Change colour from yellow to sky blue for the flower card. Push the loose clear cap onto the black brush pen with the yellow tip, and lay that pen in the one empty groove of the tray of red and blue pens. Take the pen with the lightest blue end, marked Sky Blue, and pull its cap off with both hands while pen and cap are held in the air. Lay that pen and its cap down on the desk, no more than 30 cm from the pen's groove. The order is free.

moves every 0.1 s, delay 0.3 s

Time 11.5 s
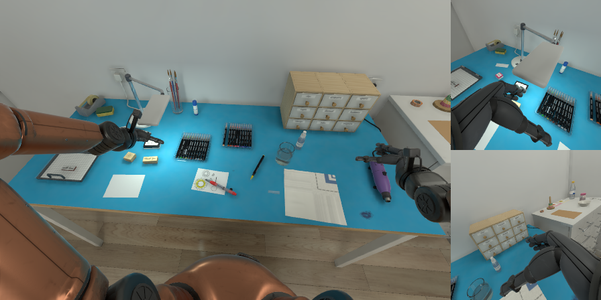C550 R603612339454551573586506550081t513490603i518589604m503590605r489590602e580532247 L437629371564568536570470435081t513510603i518411604m503411605r489410602e421540280

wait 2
Li501500500r500509501
Lm501500500r500536496
Li502500500m502500500r502554473
Lr502545457
Lr502523461
hold
Lr500501493
Lt500499500i500501500m500501500r500499495
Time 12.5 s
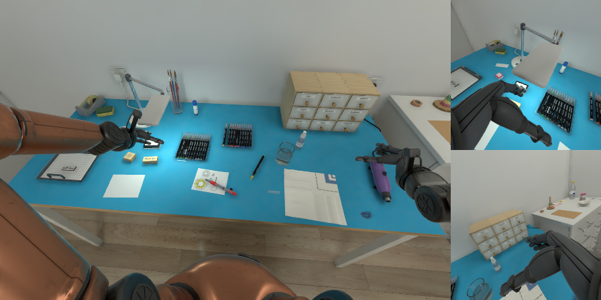C550 R603612339454551573586506550081t513490603i518589604m503590605r489590602e580532247 L437629371564568536570470435081t513510603i519411604m505411605r491463580e421540280

L504500500500501501500t500488501i500515501m500512500
L511500500499503502500
L522502500497506504500t500486501i500513500m500512500
L533503501496509507500t500488500i500511500m500512500
L542503501496512509500t500487500i500512500m500512500
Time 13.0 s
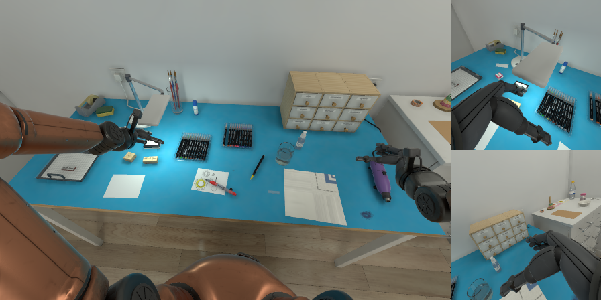C550 R604612339454551573586506550081t513490603i518589604m503590605r489590602e580532247 L438629371563568536569470434081t513508604i520415605m505413605r491466556e421539280

L547504500496513509500t500487500i500511500m500512500
L550504498496513510500t500495500i500505500m500505500
L552504497497513510500t500497500i500503500m500505500
L554504496497512510500t500497500m500504500
L553504494498512509500i500502500m500502500
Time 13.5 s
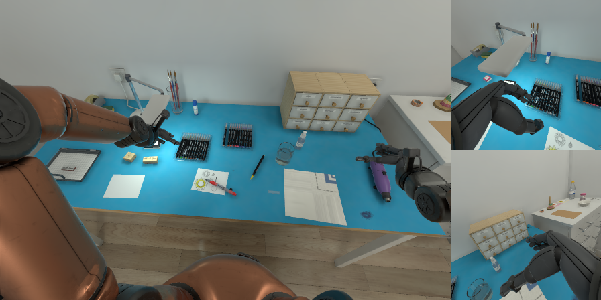C550 R603612339454551573586506550081t513490603i518589604m503590605r489590602e580532247 L456632371559578520560474424040t513488605i520436605m505433605r491466555e437536287

L553504492499512509500t501487497i499508498m500506498r500500498
L552505490499512510500t500496499i500503499m500503499r501500500
L552505488499512510500t500501500i500499500m500501500r500500501
L551504487500512509500m500498501r500500501
L551504486501512509500
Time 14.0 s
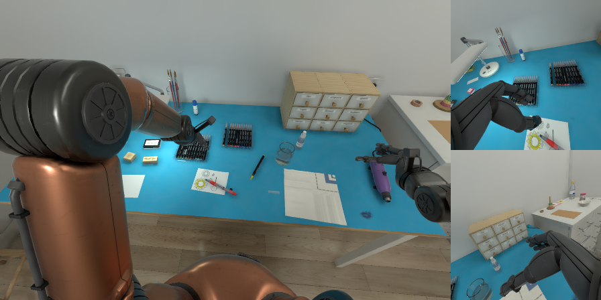C550 R603612339454551573586506550081t513490603i518589604m503590605r489590602e580532247 L484634367546589504545480413029t513481604i520441605m505439605r491466555e463535289

L550505484501512509500
L549507483501511509500
L546510482501511509500
L544516482502511508500
L541523482503510508500
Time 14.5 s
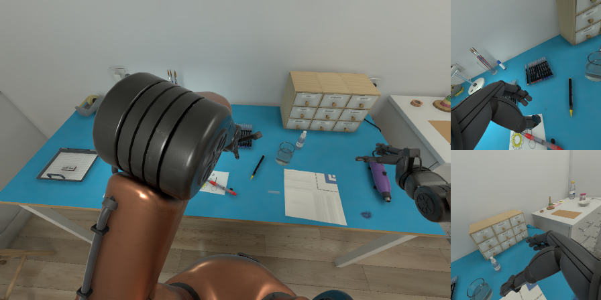C550 R603612339454551573586506550081t513490603i518589604m503590605r489590602e580532247 L512637360529596496527487405029t513481604i520440605m505440605r491466555e489538282

L538528482503509507500
L535532482502509506500
L531534484502508506500
L525535487503508506500
L518533490503507505500
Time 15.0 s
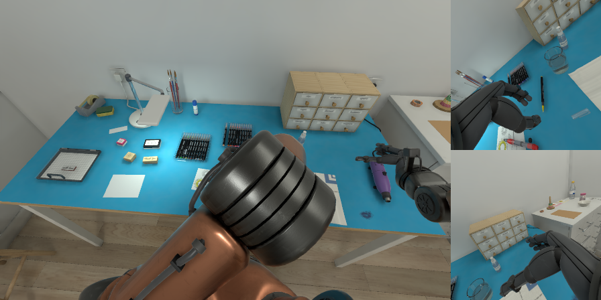C550 R603612339454551573586506550081t513490603i518589604m503590605r489590602e580532247 L532646351514599495511494401029t513482604i520440605m505439605r491466555e511549273

L510531494502506504500
L504525498502504502500
L501517500501503501500
L500509500500502501500
hold
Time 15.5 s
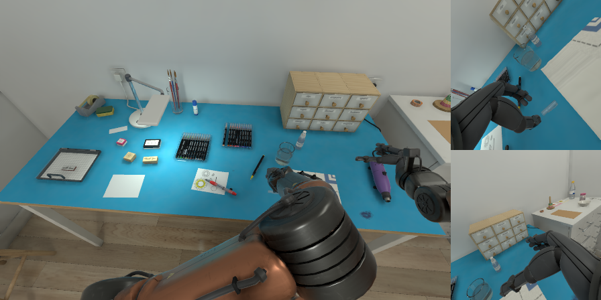C550 R603612339454551573586506550081t513490603i518589604m503590605r489590602e580532247 L545665344502600499497499400029t513482604i520440605m505439605r491466555e525565268

hold
hold
hold
L500503501
L499507503501501500500
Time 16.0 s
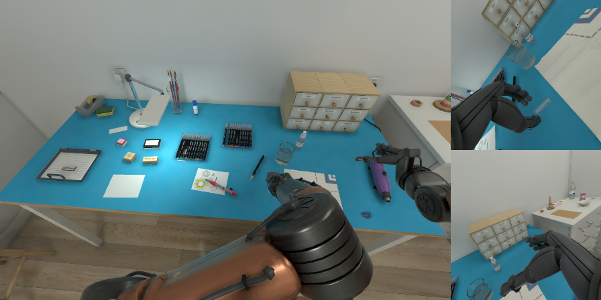C550 R603612339454551573586506550081t513490603i518589604m503590605r489590602e580532247 L546672343500600500493500400029t513482604i520440605m505439605r491466555e527569268

L499510505501502500500
L499512506500502500500
L499510505
L499507502
hold
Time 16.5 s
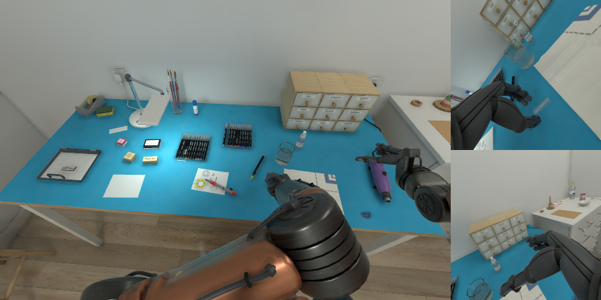C550 R603612339454551573586506550081t513490603i518589604m503590605r489590602e580532247 L546674345500600500492500400029t513482604i520440605m505439605r491466555e528571270

hold
hold
hold
hold
L500501500
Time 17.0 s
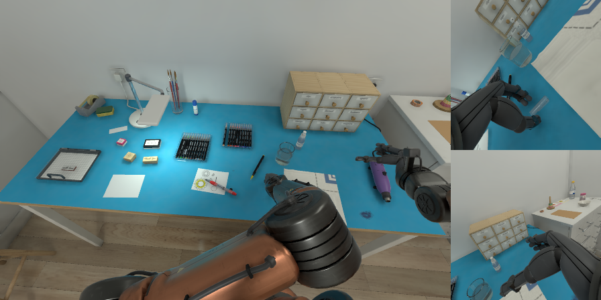C550 R603612339454551573586506550081t513490603i518589604m503590605r489590602e580532247 L546678346500600500491500400029t513482604i520440605m505439605r491466555e528573272

L500503500
L500504500
L500504500
L500504500
L500504500
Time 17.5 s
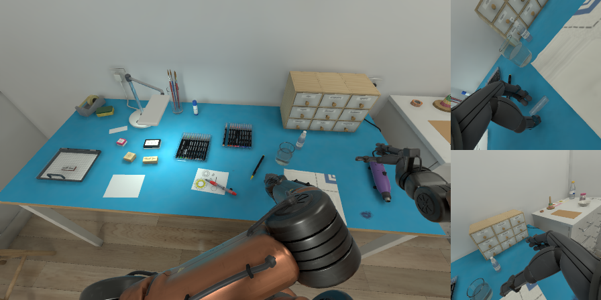C550 R603612339454551573586506550081t513490603i518589604m503590605r489590602e580532247 L546678346500600500491500400029t513482604i520440605m505439605r491466555e529574272

L500504500
L499500500
hold
L500500500
hold
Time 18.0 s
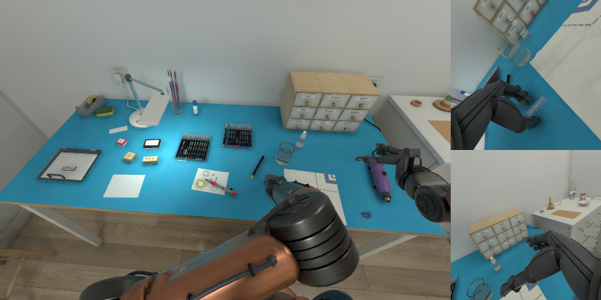C550 R604612339454551573586506550081t513490603i518589604m503590605r489590602e580532247 L546680346500600500491500400030t512482604i520440605m505440605r491466555e529575273

hold
hold
hold
L500501500t500495500i500504500m500505500
hold
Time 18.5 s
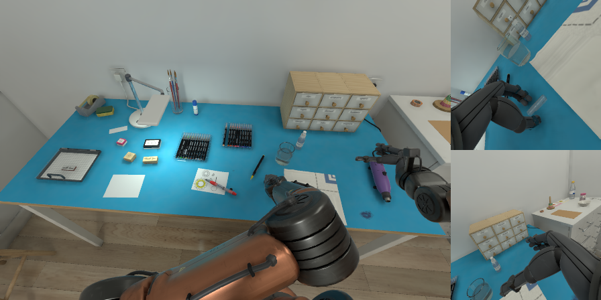C550 R603612339454551573586506550081t513490603i518589604m503590605r489590602e580532247 L546680346500600500491500400030t513482604i520440605m505439605r491466555e529575272

Li500504500m500505500
Lt500495500i500504500m500505500
L499501500t500495500i500504500m500505500
Li500504500m500505500
Lt500495500i500504500m500505500
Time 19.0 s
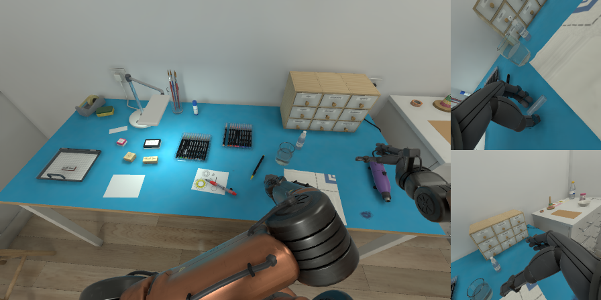C550 R604612339454551573586506550081t513490603i518589604m503590605r489590602e580532247 L546680346500600500491500400023t512480604i520444605m505444605r491466555e529575273

Lt500494500i500504500m500505500
Lt500494500i500504500m500505500
Lt500493500i500505500m500505500
Lt500493499i500505500m500505500
Lt500496499i500502500m500501499
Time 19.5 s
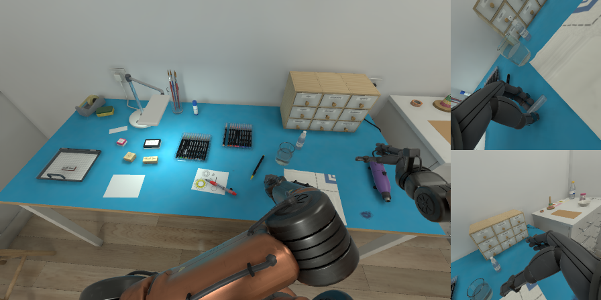C550 R603612339454551573586506550081t513490603i518589604m503590605r489590602e580532247 L546679346500600500491500400013t512475605i520449605m505451605r491466555e529575273

Lt501492497i500501499m500503498
Lt501487496i499503498m500504497r500500497
hold
Lm499505498
Lt501489497r500500498
